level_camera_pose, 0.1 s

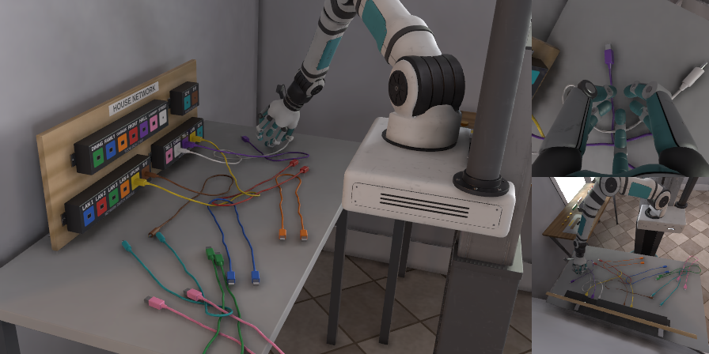R 21 664 1765, -46 82 34, 66 57 -49, 31, tips 0 -23 146, 22 -7 147, 14 19 147, -14 19 147, -22 -7 147. Base. Camera 707, 1 41 91, 100 -3 0
R505666691454582534566557451031t500500500i500500500m500500500r500500500l500500500 B500500500

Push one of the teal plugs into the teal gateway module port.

R505662691454582534566557451031i500500501m500500499r500499500l499500501
